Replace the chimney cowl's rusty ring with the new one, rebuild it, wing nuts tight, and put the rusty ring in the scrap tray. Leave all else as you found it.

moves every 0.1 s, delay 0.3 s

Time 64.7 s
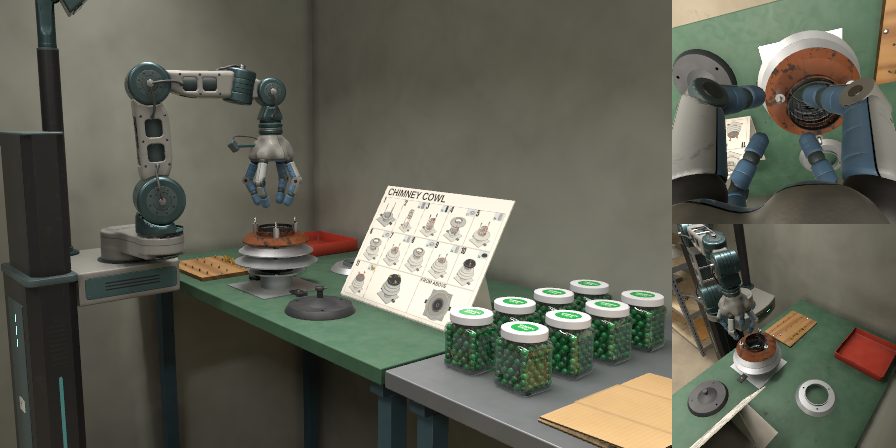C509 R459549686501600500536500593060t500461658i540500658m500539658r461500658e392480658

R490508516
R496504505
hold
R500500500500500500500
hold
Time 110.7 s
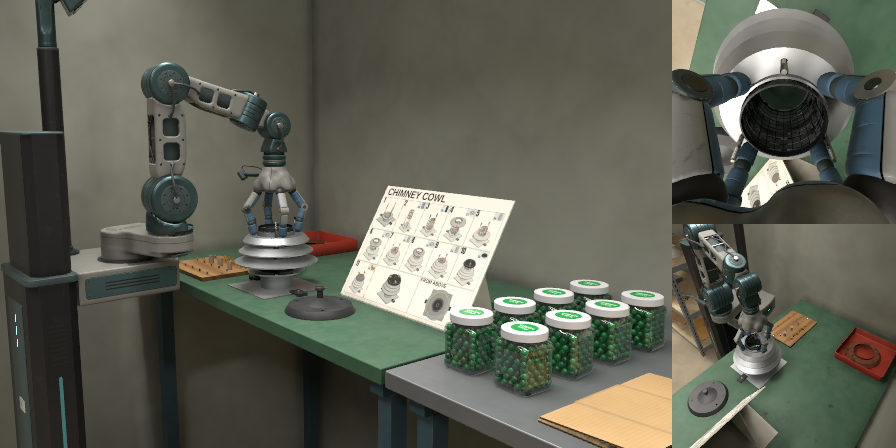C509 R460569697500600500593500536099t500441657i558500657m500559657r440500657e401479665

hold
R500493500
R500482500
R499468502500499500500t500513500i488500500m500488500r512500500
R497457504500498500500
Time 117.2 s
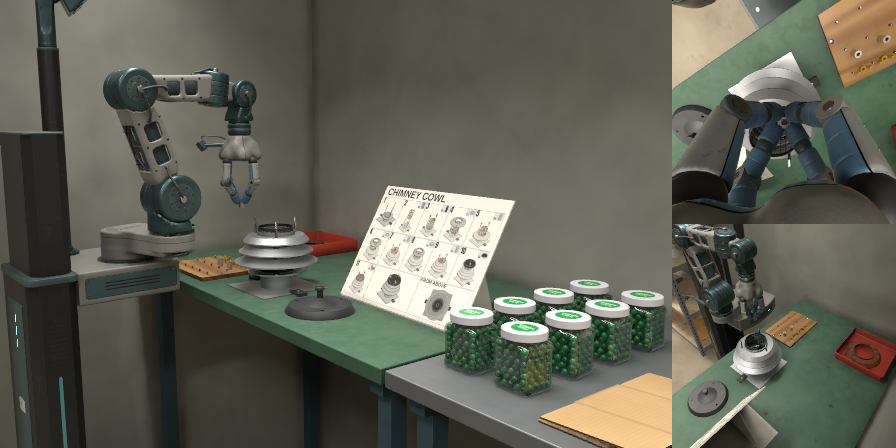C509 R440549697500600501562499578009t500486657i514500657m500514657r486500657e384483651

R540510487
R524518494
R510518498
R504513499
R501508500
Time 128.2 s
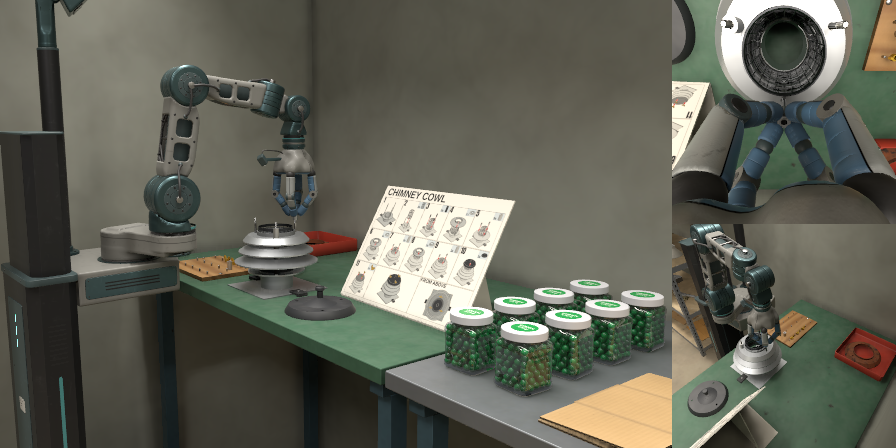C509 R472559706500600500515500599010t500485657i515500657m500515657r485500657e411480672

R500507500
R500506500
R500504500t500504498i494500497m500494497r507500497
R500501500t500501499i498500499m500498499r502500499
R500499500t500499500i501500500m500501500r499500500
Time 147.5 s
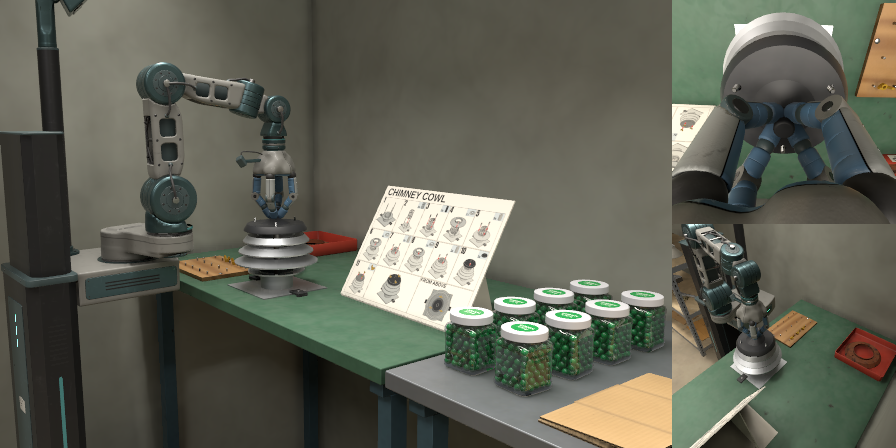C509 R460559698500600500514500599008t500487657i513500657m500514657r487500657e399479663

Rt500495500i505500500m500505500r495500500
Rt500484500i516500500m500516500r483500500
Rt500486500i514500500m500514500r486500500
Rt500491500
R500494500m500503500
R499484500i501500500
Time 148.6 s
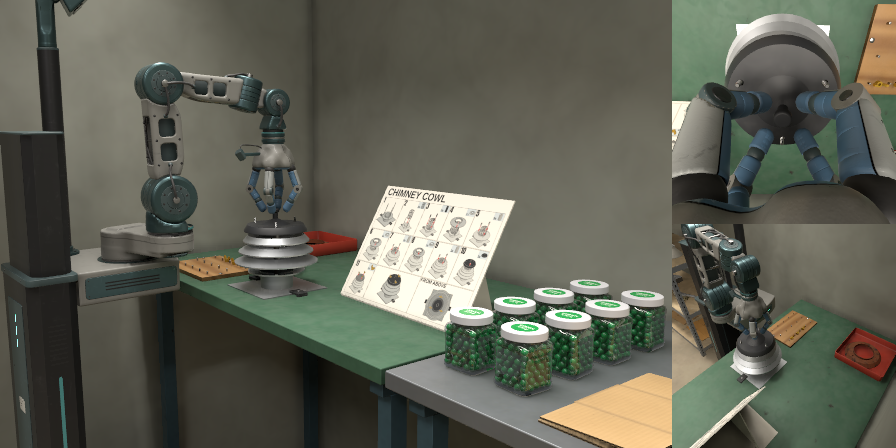C509 R459554699500600500515500599040t500470657i530500657m500529657r470500658e397479663

R474510543t500503499i494500498m500495498r506500498
R476517542t500507498i489500496m500490496r511500496
R477525538t500500501i502500501m500501501r498500501
R479532535
R481537531500501500500
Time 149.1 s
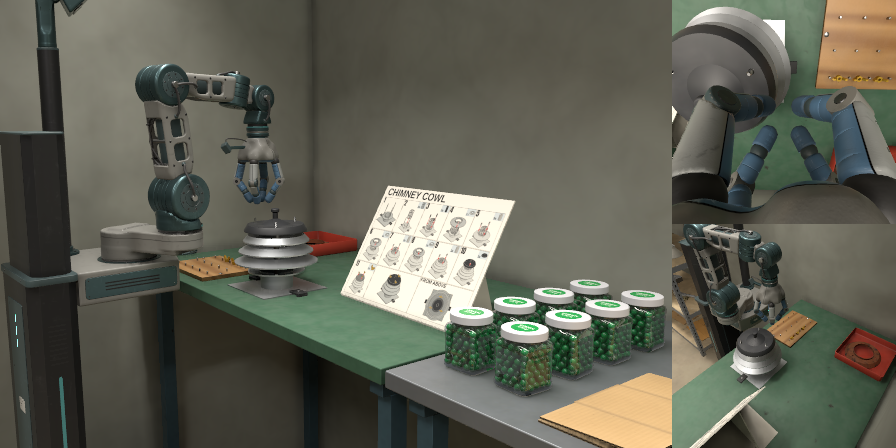C509 R447552720500600500515500599030t500475657i524500657m500524656r477500657e400480666

R484540528t500498500
R485543525
R487545521
R490547516
R494543511e511507527
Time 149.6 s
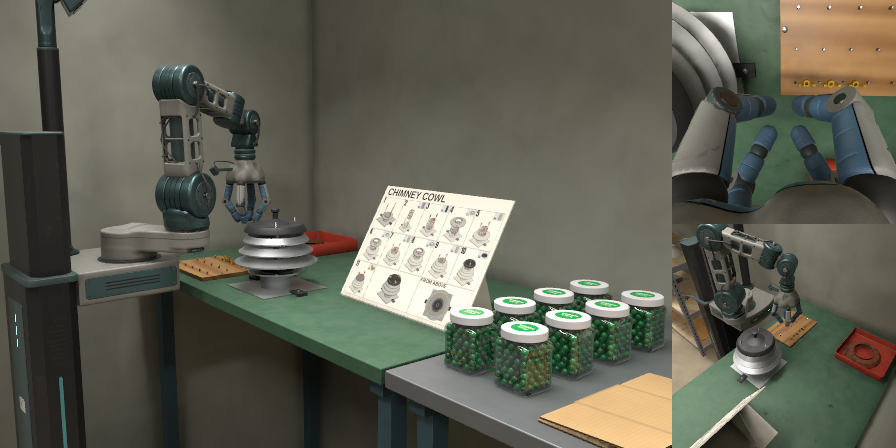C509 R436569739501600499516501599030t500475658i525500657m500525657r475500657e407479678

R497534505e508507519
R499522500
R501510501
hold
hold
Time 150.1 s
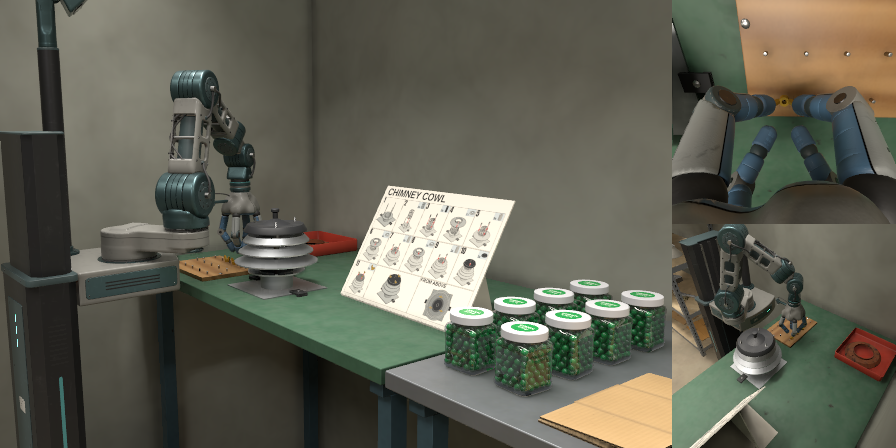C509 R431592746500600499515501599031t500474657i525500657m500525657r475500658e412481694

hold
R500505499501502500500t500501500i498500499m500498499r503500499
R500511498501504500500t500504498i493500497m500493497r507500497
R500513499t500501500i498500500m500499500r502500500
R500513501t500502499i495500498m500496498r504500498
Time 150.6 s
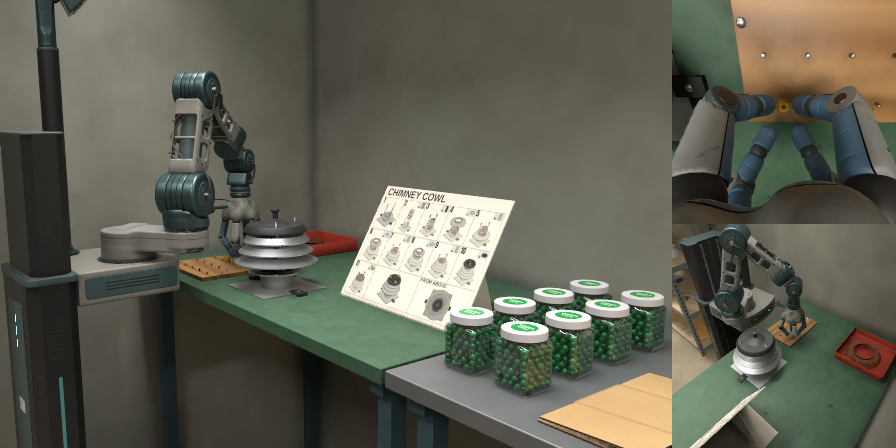C509 R431594746500600499515500599031t500474657i525500657m500525657r475500658e413482695

R500510500t500503499i496500498m500496498r504500498
R500506499t500503501i498500501m500499501r502500501
R500503500
R500502500t500502501i500500502m500500502r500500502
Rt500504500i497500501m500498501r503500501
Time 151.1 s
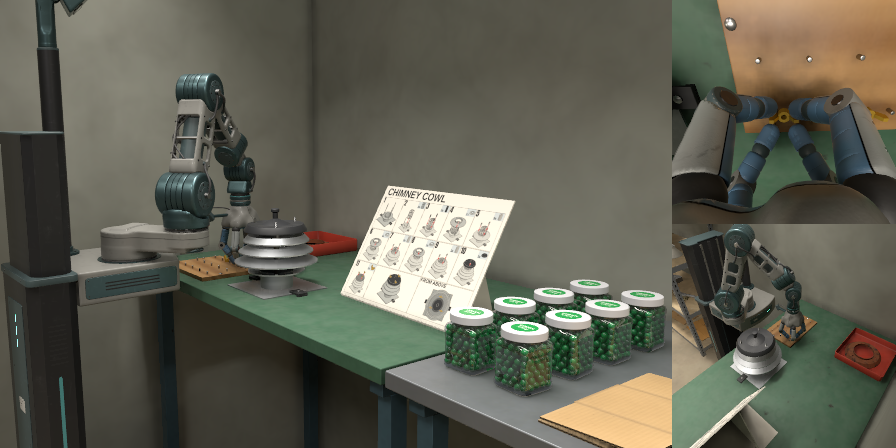C509 R431600746500600500519500598023t500478656i520500655m500520655r481500655e414483699

Rt500505500i496500500m500497500r504500500
Rt500504500i496500500m500496500r505500500
Rt500504500i495500500m500496500r505500500
Rt500505500m500496500r505500500
Rt500499500i501500500m500496501r499500500
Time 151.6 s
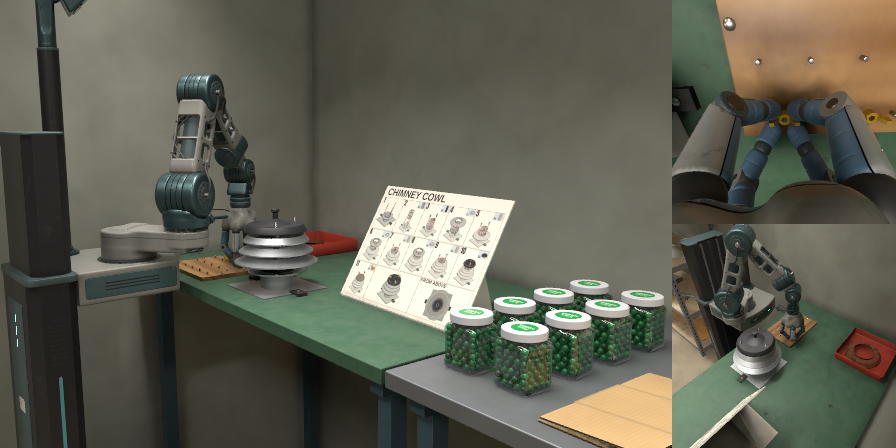C509 R431601746500600500519500598016t500483657i517500657m500518657r483500657e415483700

Rt500502498i496500497m500497498r505500497
R500500500t500505497i491500495m500493496r509500495
Rm500494496
R500497500i492500497
R500493500
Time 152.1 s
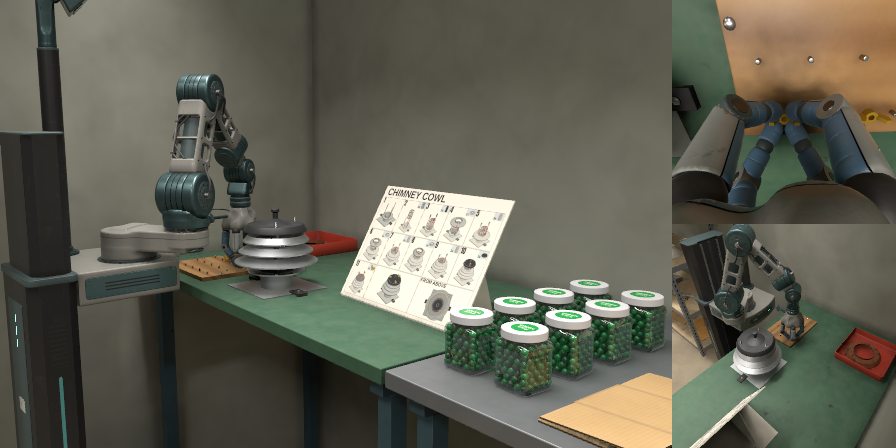C509 R431601746500600500519500598011t500485657i516500658m500515658r485500658e415483700

R500484500
R502474499
R505463496500499500500
R508455492500498501500
R513453488499496501500
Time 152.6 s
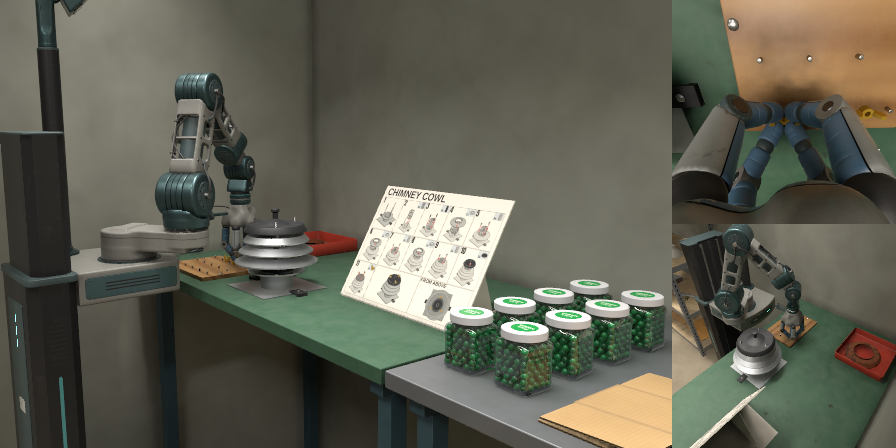C509 R431598746500600500519500598009t500486657i514500657m500514657r486500657e414482697

R517454484499495500500
R520456481499495500500
R523458478499495500500
R526461475499494500500
R527464474500494500500
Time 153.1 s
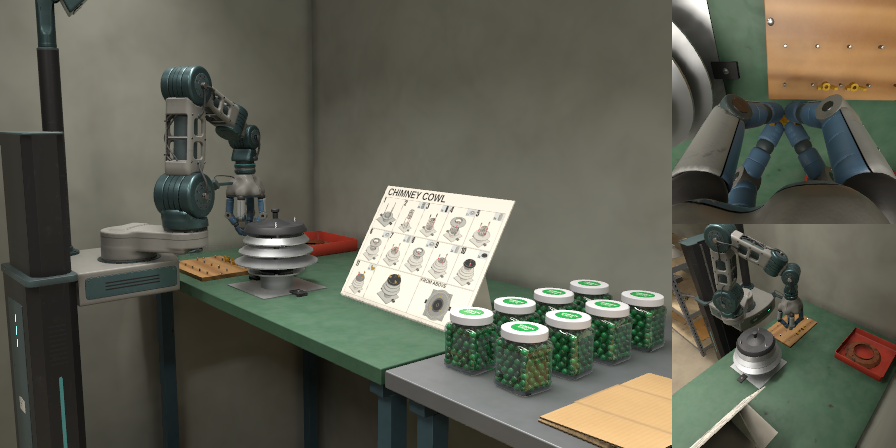C509 R437575741500600501514499599009t500486657i514500657m500514657r486500657e409479681

R530469471500494500500
R533476468499494500500
R536485466499494500500
R537493465499495500500
R537500465499495499500
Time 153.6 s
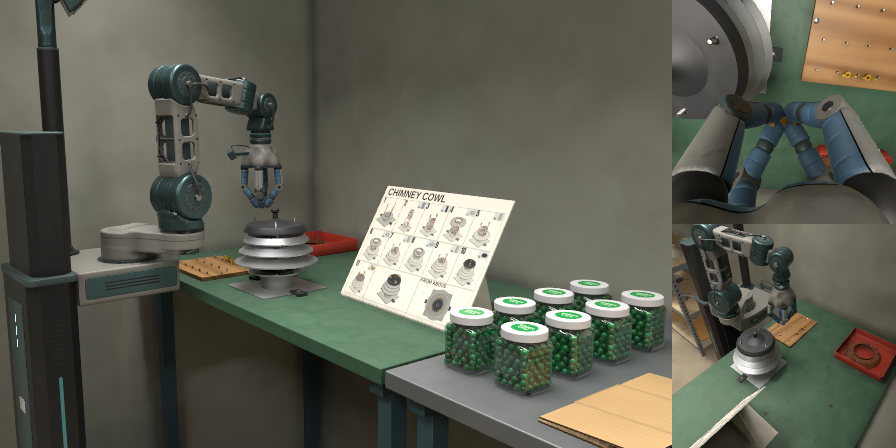C509 R450555728500600501503499600009t500486657i514500657m500514657r486500657e404479672

R535505467500496499500
R525513476
R513520488499499499500
R504516496
hold
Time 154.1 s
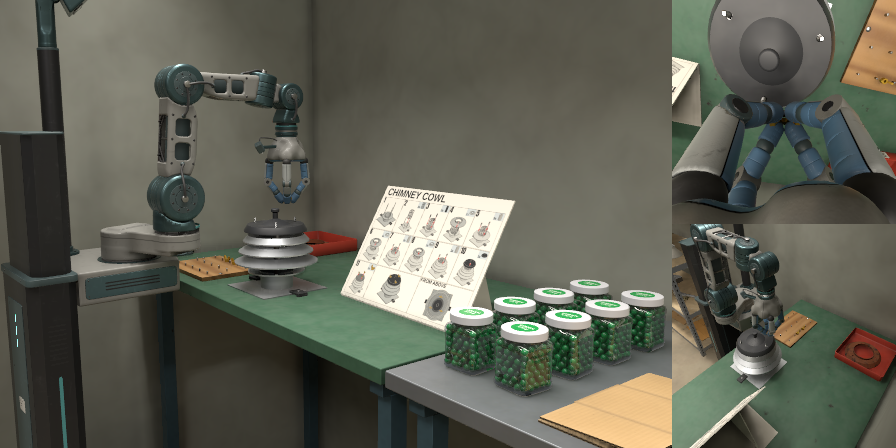C509 R467551711499600500494500600009t500486657i514500657m500514657r486500657e408480672

hold
hold
R500502501
R500504501
R500504501
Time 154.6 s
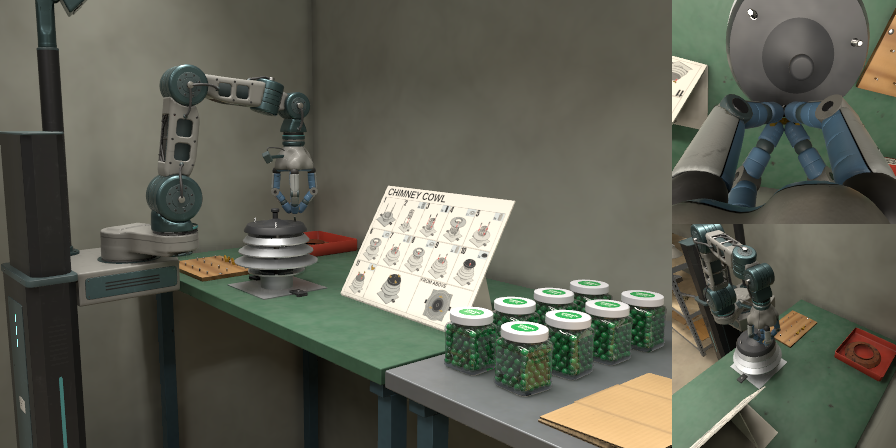C509 R472557706500600500492500600009t500486657i514500657m500514657r486500657e410480672

R500504501
R500504500i492499496r507499497
R500505500
hold
hold
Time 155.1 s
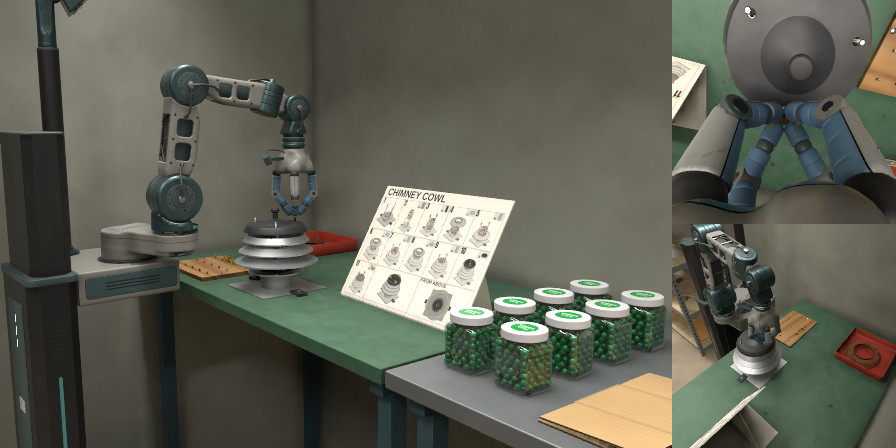C509 R472559707500600500492500600009t500486657i514500657m500514657r486500657e410480672

hold
R500501500
R500503500
R500504500
R500503500t500503499i494499497m500496498r505499498
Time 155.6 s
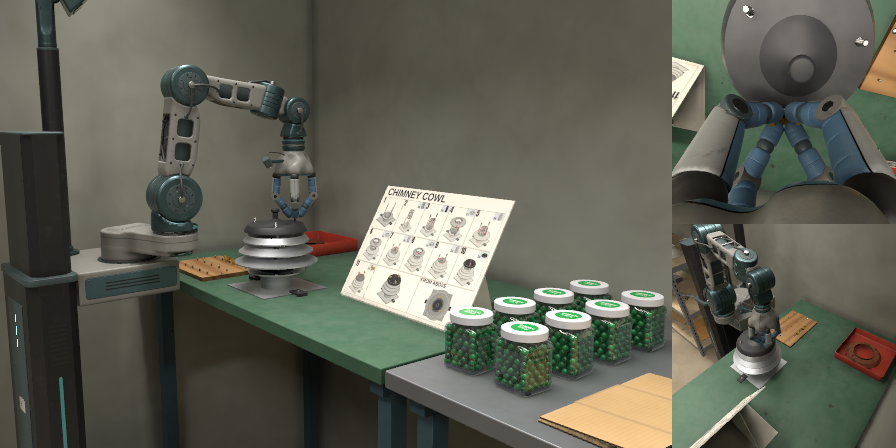C509 R472560707500600500492500600009t500486657i514500657m500514657r486500657e411480672

Rt500501499i498500499m500499499r502500499
Rt500499500i501500500m500502500r499500500
Rt500497500i503500500m500504500r497500500
Rt500495500i505500500m500505501r495500500
Rt500487500i514500500m500512501r486500500
Rt500490500i511500500m500510501r489500500
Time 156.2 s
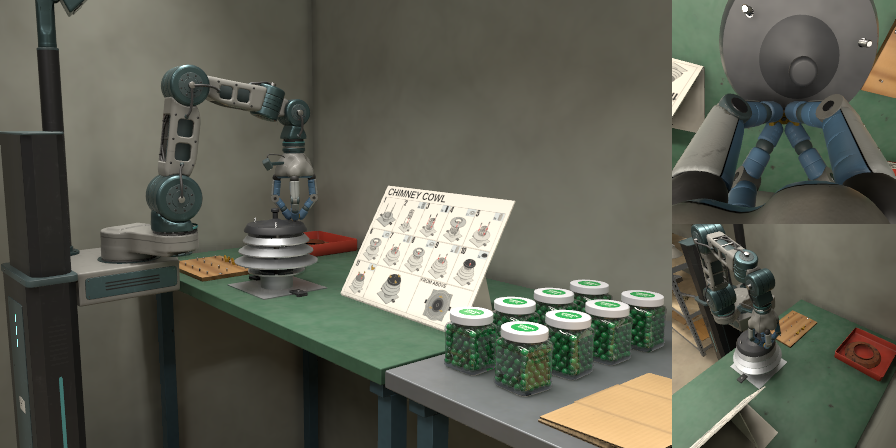C509 R472561706500600500492500600011t500485657i515500658m500515656r485500658e411480672

Ri507500500
hold
R500499500
R501499500t500494500i506500500m500506500r494500500
R504499499t500492500i508500500m500508500r492500500
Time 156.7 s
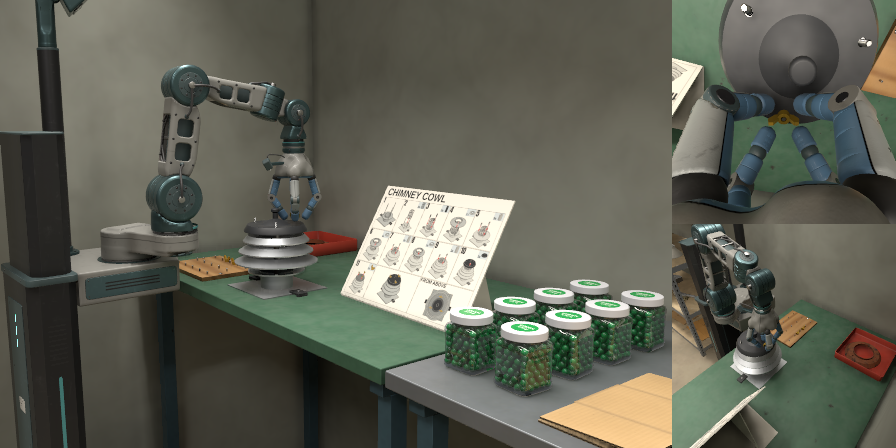C509 R472561707500600500492500600035t500473657i527500658m500527658r473500658e411480672

R507499499
R505499500
R502499500
hold
hold
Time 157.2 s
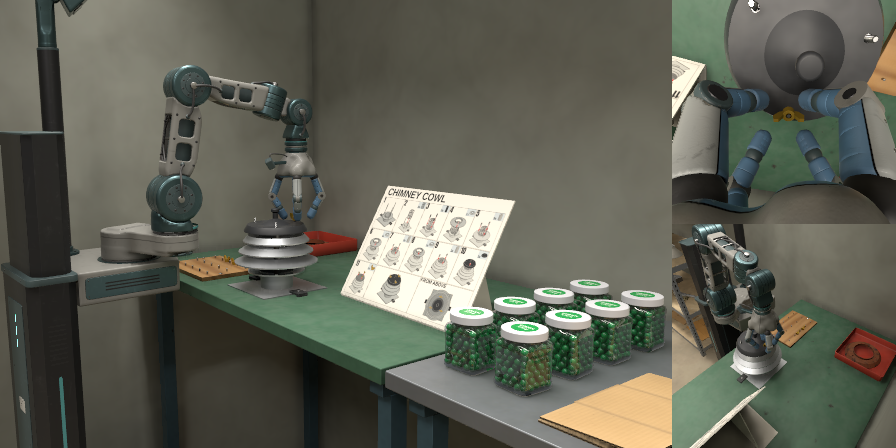C509 R474561706500600500492500600050t500465657i535500658m500534658r465500658e412480673

R503501502
R507501505
R510501512e513504506
R512500517
R518500513
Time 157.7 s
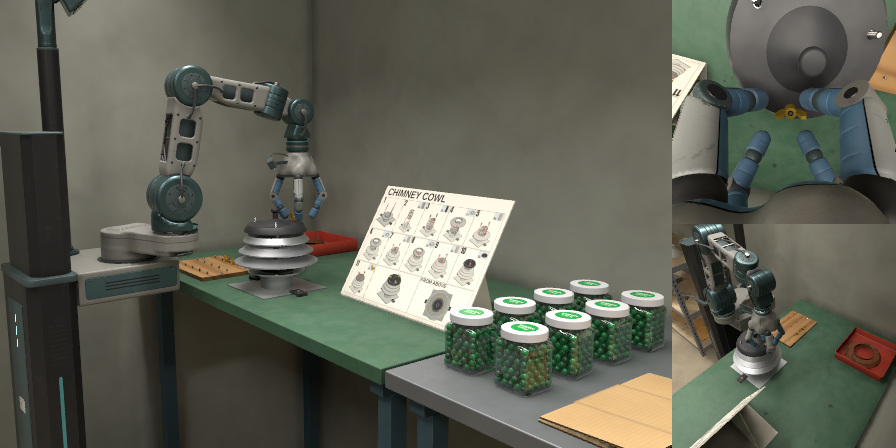C509 R475561707500600500492500600051t500465657i535500658m500535658r464500658e413480673

R524501504
R521501490i496500499
R513500478i495500499
R500500475i494500499
R488500478i494500499
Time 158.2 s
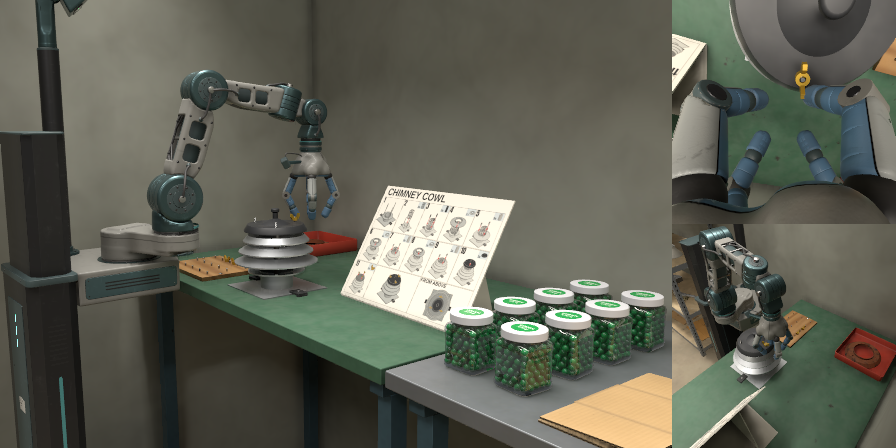C509 R484561711500600499492501600051t500465657i539500658m500535658r464500658e421483678

R478501488
R474501501i503500500
R480501514500500501500i506500501
R490500523i508500502
R504500525i508500502
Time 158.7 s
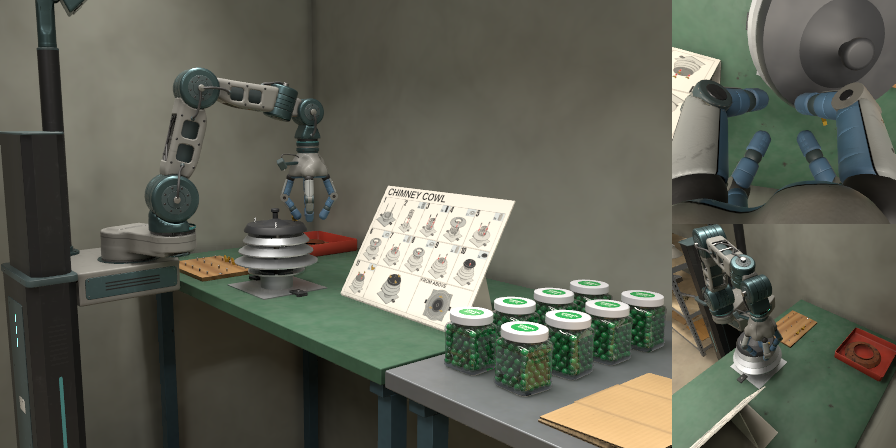C509 R480561702501600500493500600051t500465657i528500656m500535658r464500658e417482673

R516500521i505500501
R524500507i502500500
R525501493i498500500
R516500482i495500499
R505500476i493500499
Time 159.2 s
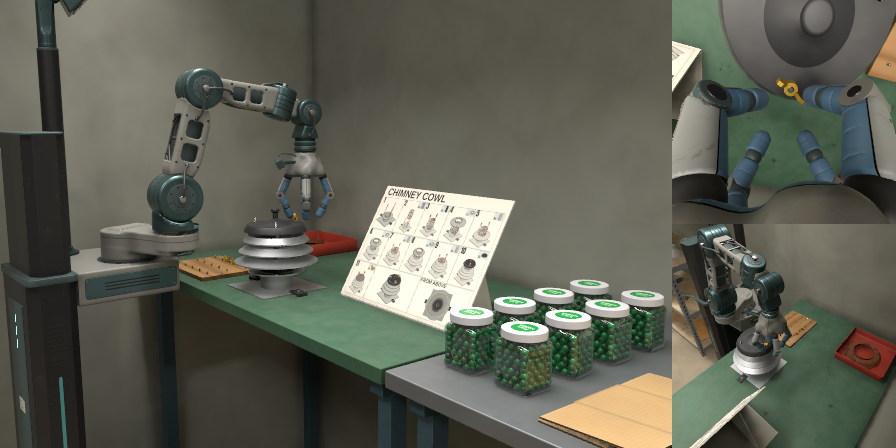C509 R481561712499600500492500600051t500465657i541500658m500535658r464500658e418482677

R491500475i494500499
R481500481i495500499
R475501496
R477501510i504500501
R487501521i506500502
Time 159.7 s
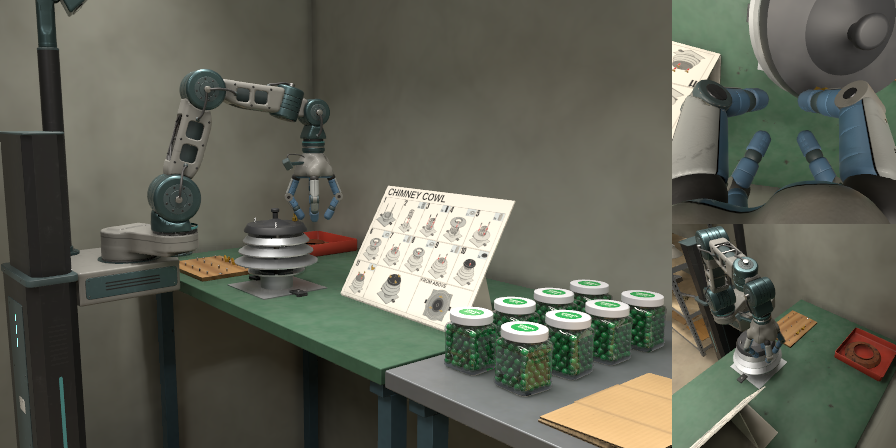C509 R484561703500600500493500600051t500465657i532500656m500535658r464500658e420482675

R499500526i507500502
R513500522i506500502
R522500513
R524501498
R520501485i496500499
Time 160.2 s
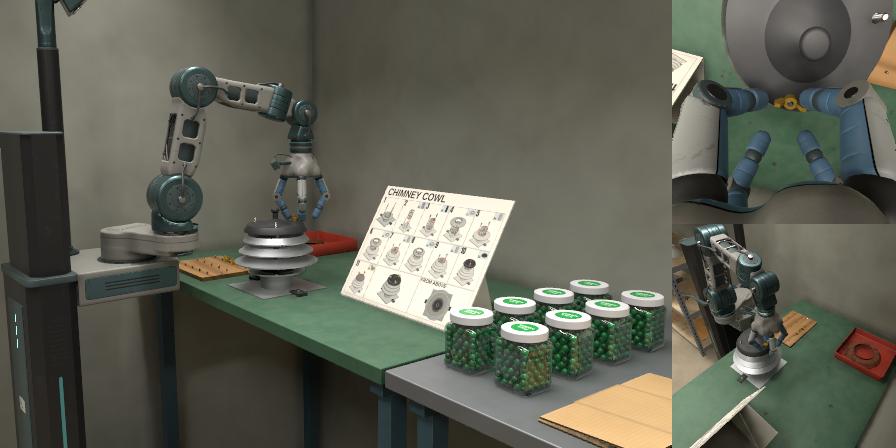C509 R477561710500600500492500600051t500465657i537500658m500535658r464500658e415481675

R509500477i494500498
R497500474i494500498
R484500479i495500499
R476501490i499500500
R476501505i503500501
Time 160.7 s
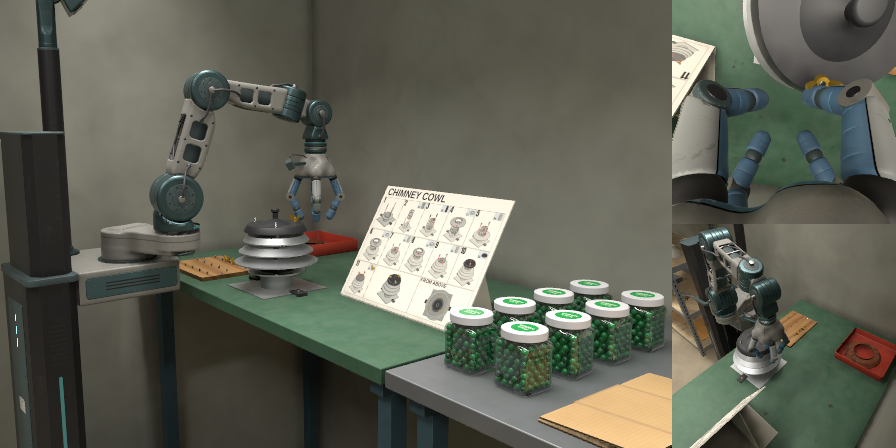C509 R486562706499600500493500600051t500465657i537500658m500535658r464500658e422483678

R482500518i505500501
R495500525i506500502
R508500525i506500502e514504511
R520501515i504500501
R525501503
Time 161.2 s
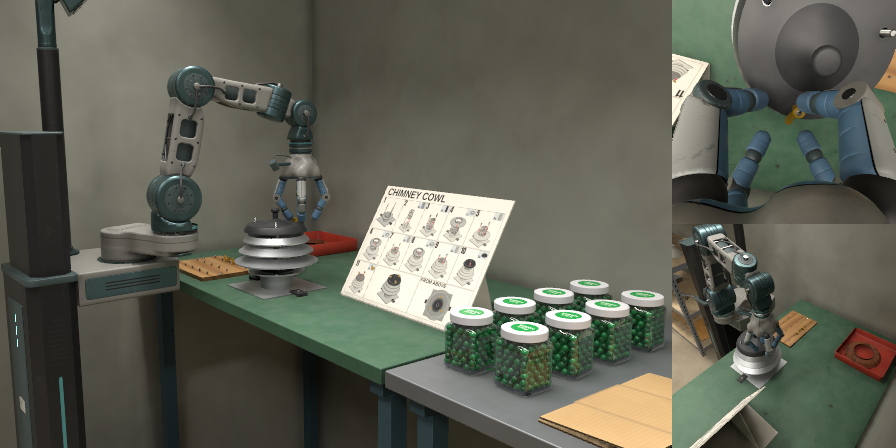C509 R476562706500600500493500600051t500465657i533500656m500535658r464500658e414481674

R522500490i497500499
R514500480i494500499
R500500475i492500499
R488501475i494500499
R479501486i497500499
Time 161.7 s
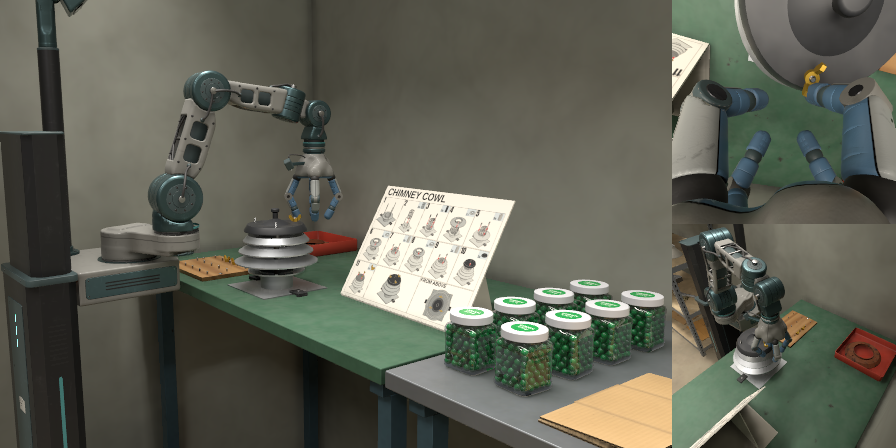C509 R486562710499600500492500600051t500465657i542500659m500535658r464500658e422483678

R475501500i502500500
R480500514i505500501
R489500521i507500502
R496500517i507500502
Ri506500502
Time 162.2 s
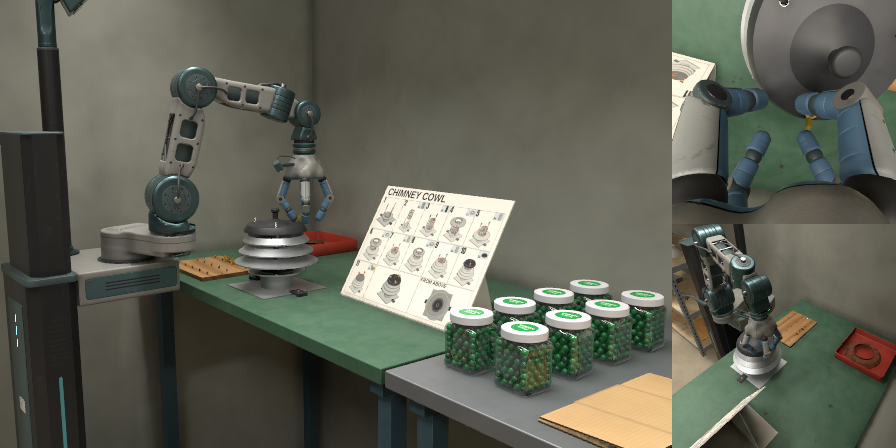C509 R478562703500600500493500600051t500465657i529500656m500535658r464500658e416481673

R500500502
hold
R499500500t500505501i499500500m500493500r507500500
R496498498500499500500t500511500i498500499m500487500r513500500
R492497495500498500500t500512500m500487500r513500500
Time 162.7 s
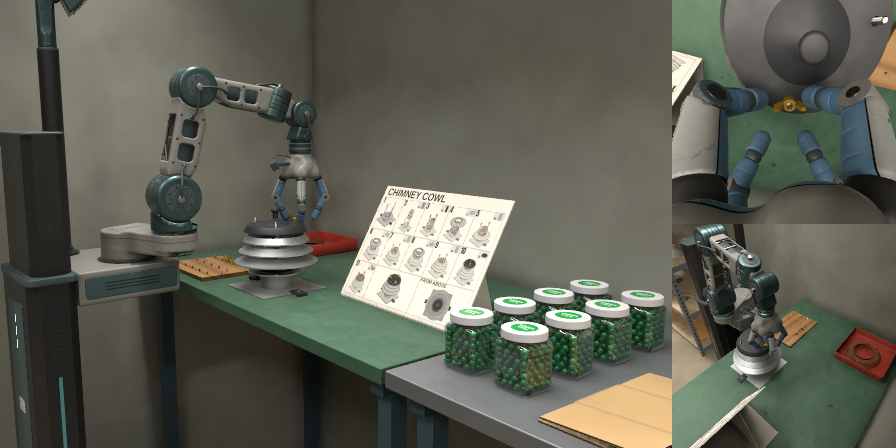C509 R476562709500600500493500600051t500465657i538500658m500535658r464500658e415481675

R491496494500498500500t500503499i492500498m500496498r504500498
R492497495500498500500t500503498i487500497m500495497r505500497
Rt500504498i485500497m500493497r507500497
R499501500
Rt500502501i500500502m500500502r500500502
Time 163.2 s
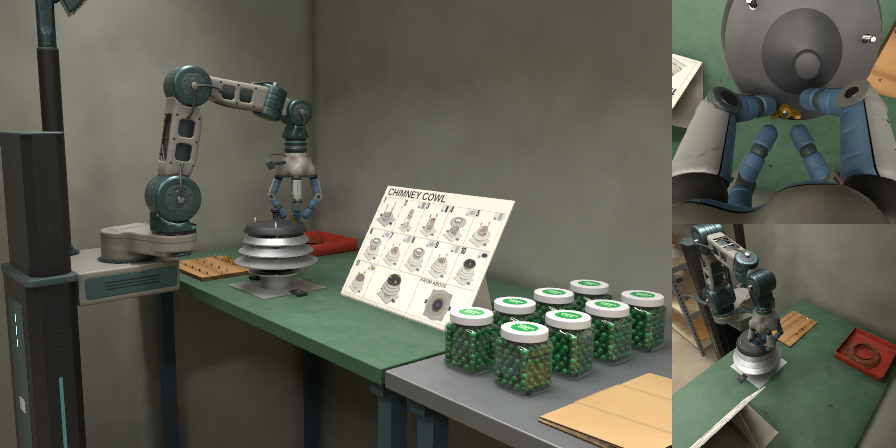C509 R473561707500600500490500600029t500475657i534500657m500523657r476500657e412480673

R500502500i501500503
R500503500i500500502
R500503500t500503501i497500501m500497501r503500501
R499502500t500504500i495500500m500496500r504500500
R499501500t500504500i495500500m500495500r505500500
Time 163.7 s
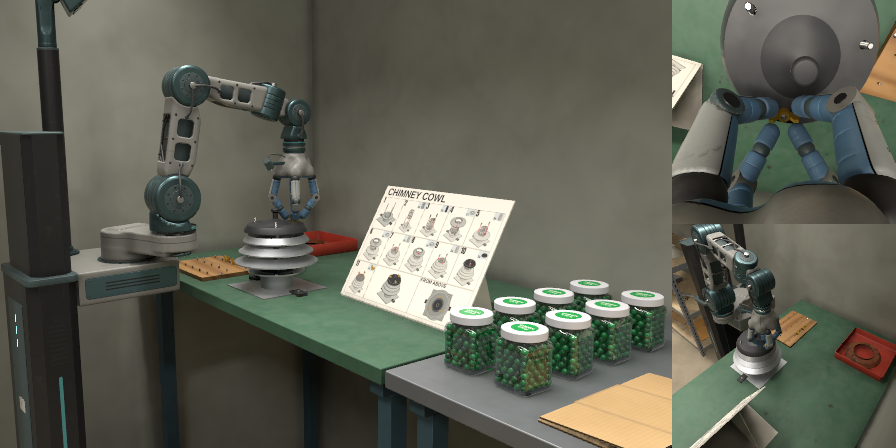C509 R472561706500600500489500599022t500479657i524500657m500520657r479500657e411480672

Rt500505500i495500500m500495500r505500500
Rt500504500i495500500m500495500r505500500
Rt500505500i495500500m500495500r505500500
Rt500499500i495500500m500500499r500500499
Ri497500500
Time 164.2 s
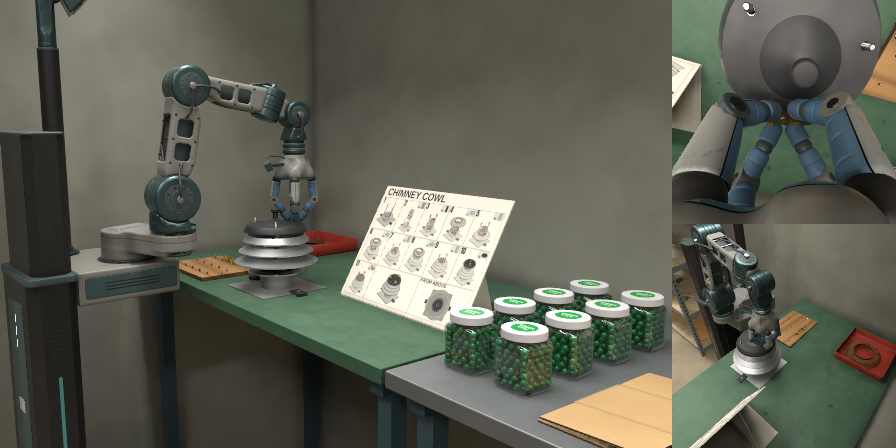C509 R472562707500600500489500599012t500484658i518500657m500515658r484500658e411480672

Rt500504498i496500498m500493497r507500497
Rt500507497i494500496m500490496r510500496
R500500500500502500500t500505498i495500497m500492497r508500497
R500500500500512500500
R500500500500524500500
R500500500500535500500
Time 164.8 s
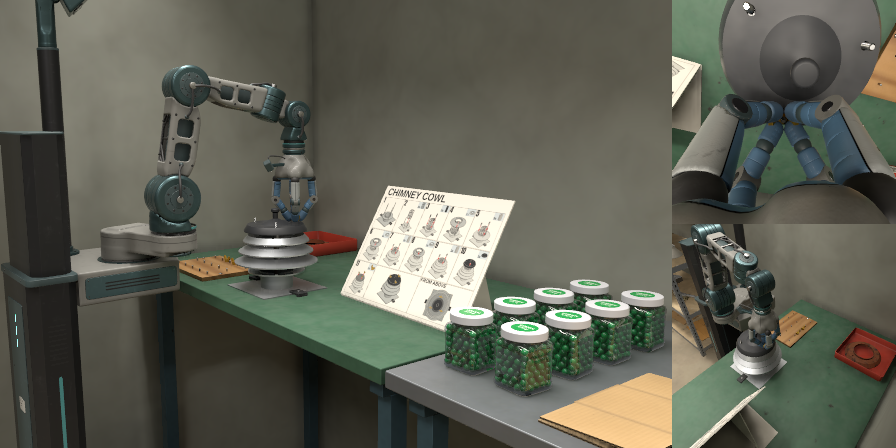C509 R472562706500600500489500599009t500486657i515500658m500514658r486500658e411480672

R500500500500542500500
R500501500500545500500i494500497m500492497r508500497
R500501500500547500500t500505498i493500496m500492496r509500496e500500499
R500500500500547500500m500491495r510500495
R500500500500547500500
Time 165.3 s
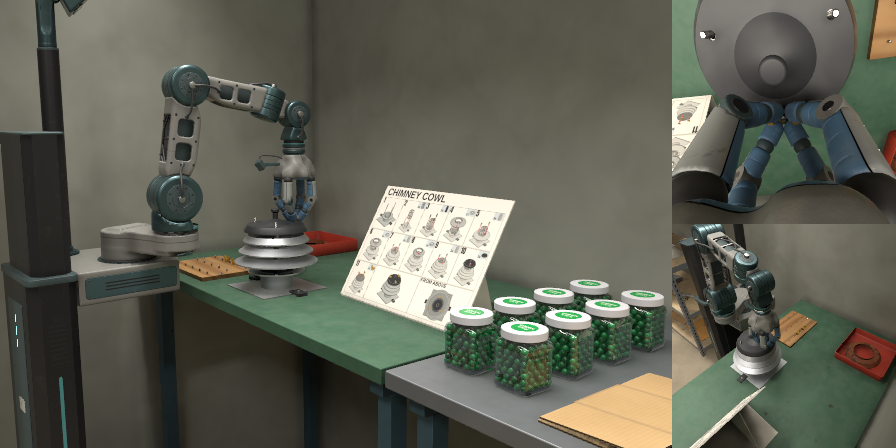C509 R472562707500600500529500596008t500486657i515500657m500513658r486500658e411480673

R500501500500548500500i494500497m501492496r509500496
R499500500500548500500t500503498i496500498m501494497r507500496
R499500500501547500500t500504498i495500498m501493497r508500496
R500500500500547500500m501493497
R499500501500547500500m501492497r509500496
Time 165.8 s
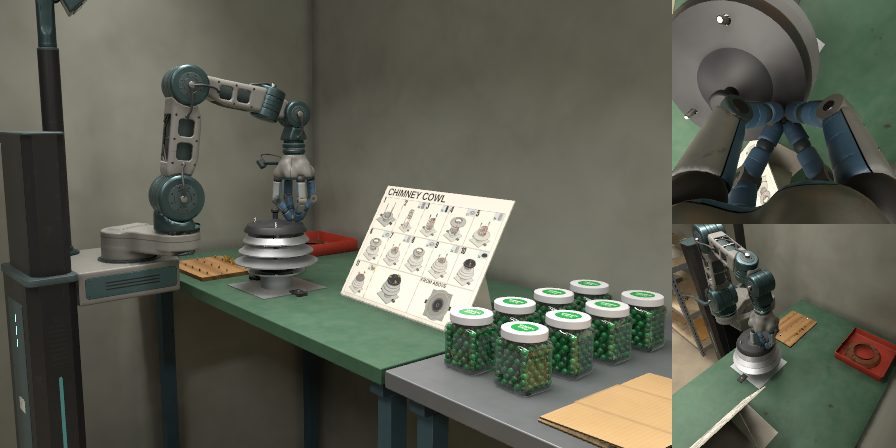C509 R473562706500600500595500531008t500486657i515500657m500513657r486500658e410480674

R499500501500546500500i493500496m501492496r510500495
R499500501500544500500m501491496e500500501
R500501501500542500500m501491496
R500500501501538500500m501491496r511500495
R500500501500534500500i492500497m502492496
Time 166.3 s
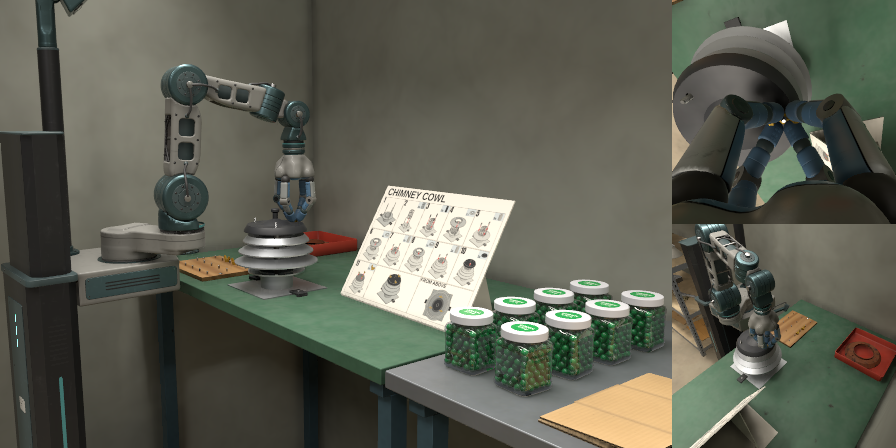C509 R472562706500600500586500449007t500486657i516500658m500513658r486500658e409479676

R500500501500529500500m502492496
R500501501500524500500m502492496
R500501501500514500500m502492496
Rm502492496
Rm502492496
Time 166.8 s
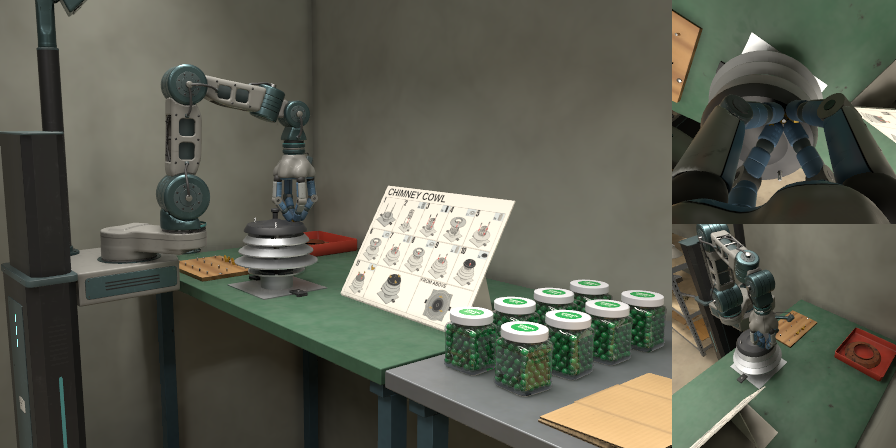C509 R472562706500600500537500407007t500487657i517500658m500512658r485500658e409479677

Rm502492496
Rt500503499i494500497m502494497r509500496
R500500501t500501500i498500499m501498499r503500499
Rt500499500i501500500m500501500r499500500
R500500501t500497500i503500500m500503500r497500500
Rt500495500i505500500m500505500r495500500
Rt500492500i508500499m500510499r491500499
Rt500494500i507500499m500508500r492500499
Rm500504500r494500498
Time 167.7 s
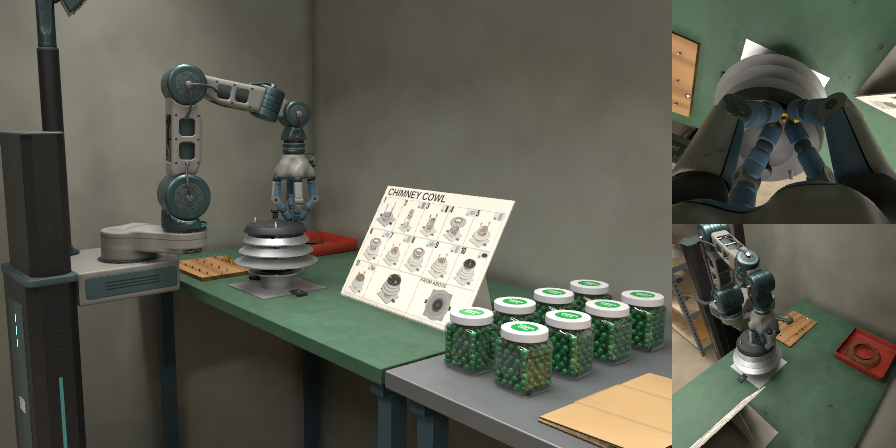C509 R472562706500600500526500403010t500485657i518500658m500514658r484500658e409479677

R500493500i499500500r499500499
R500480500i497500500r501500500
R493473507500498500500t500497500i500500501m500503500r499500501
R481474519500493500500i501500500
R470483531500487500500r499500500
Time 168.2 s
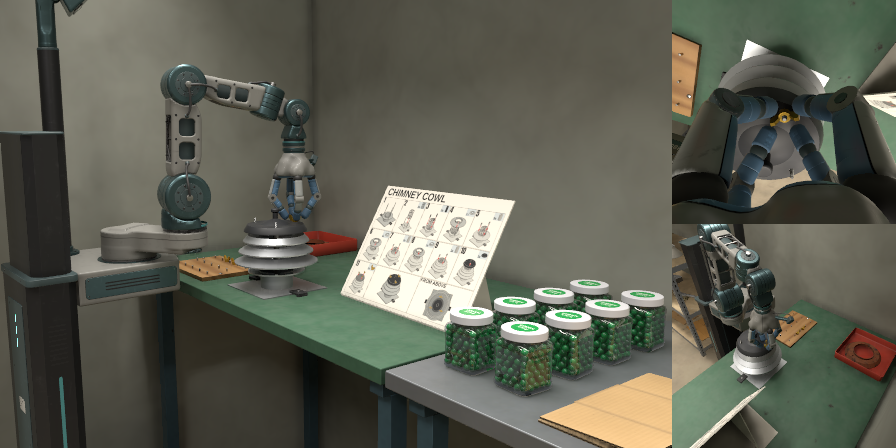C509 R472560707500600500525500403026t500477657i525500657m500522657r475500657e409479677

R463493538500482500500e490501496
R461504540500479501500
R461511540500476501500
R463519539500474501500
R464526537500473500500
